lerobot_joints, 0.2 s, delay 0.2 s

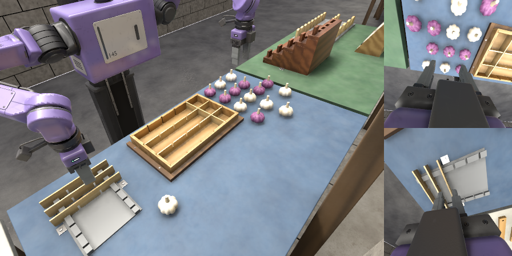R joints 130 75 43 111 -55 -95 -21, 453 -376 100, 0 1 -100, 99 -17 0, 22. L joints 165 24 -2 116 -14 -60 28, 442 328 172, 0 0 -100, 2 -100 0, 60. Torso joints 709. Base. Camera 933 -426 582, -55 51 -66, 71 70 -5
{"right_j1.pos": 130.4, "right_j2.pos": 75.4, "right_j3.pos": 42.7, "right_j4.pos": 110.9, "right_j5.pos": -55.3, "right_j6.pos": -94.5, "right_j7.pos": -20.9, "right_grip.pos": 23, "left_j1.pos": 165.0, "left_j2.pos": 24.4, "left_j3.pos": -2.1, "left_j4.pos": 115.7, "left_j5.pos": -13.9, "left_j6.pos": -59.6, "left_j7.pos": 27.9, "left_grip.pos": 64, "t1.pos": 708.8, "forward.pos": 0.0, "left.pos": 0.0, "turn_left.pos": 0.0}

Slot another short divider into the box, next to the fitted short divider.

{"right_j1.pos": 128.6, "right_j2.pos": 80.2, "right_j3.pos": 41.4, "right_j4.pos": 105.2, "right_j5.pos": -58.9, "right_j6.pos": -93.6, "right_j7.pos": -39.6, "right_grip.pos": 23, "left_j1.pos": 165.0, "left_j2.pos": 24.4, "left_j3.pos": -2.1, "left_j4.pos": 115.7, "left_j5.pos": -14.0, "left_j6.pos": -59.5, "left_j7.pos": 27.8, "left_grip.pos": 64, "t1.pos": 708.8, "forward.pos": 0.0, "left.pos": 0.0, "turn_left.pos": 0.0}
